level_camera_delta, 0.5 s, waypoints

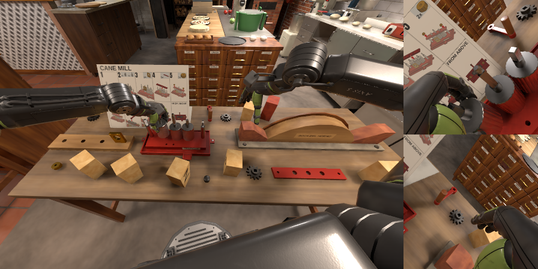R 171 313 386, 0 100 0, -22 0 97, 96, tips 15 -12 123, 21 106 124, 4 106 125, -13 107 122, -28 104 102. L -173 403 402, -1 100 1, -30 1 -95, 43, tips 16 -18 124, 24 -76 125, 6 -76 126, -10 -43 56, -22 -42 51. Base. Camera 1319, 0 76 65, 100 0 0

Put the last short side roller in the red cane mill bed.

R500500500500499500500 L506506506499501500485t504456482i497524493m499523491r500500500l501502502
